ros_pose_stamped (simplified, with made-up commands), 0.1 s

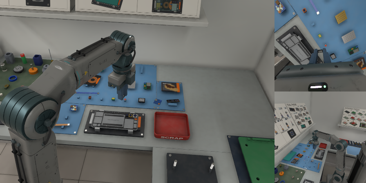R 392 -247 59, 0 0 -100, 81 -59 0, 17. Base. Camera -253 -221 666, 73 -9 -67, -10 -99 3
pose: {position: {x: 0.3917, y: -0.2473, z: 0.0593}, orientation: {x: 0.891, y: 0.455, z: 0.002, w: 0.001}}
gripper: {position: 0.0172}
base: {forward: 0.0000, left: 0.0000, turn_left: 0.000}

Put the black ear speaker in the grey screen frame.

pose: {position: {x: 0.3414, y: -0.2624, z: 0.0573}, orientation: {x: 0.852, y: 0.523, z: 0.002, w: 0.001}}
gripper: {position: 0.0132}
base: {forward: -0.0001, left: 0.0000, turn_left: 0.000}
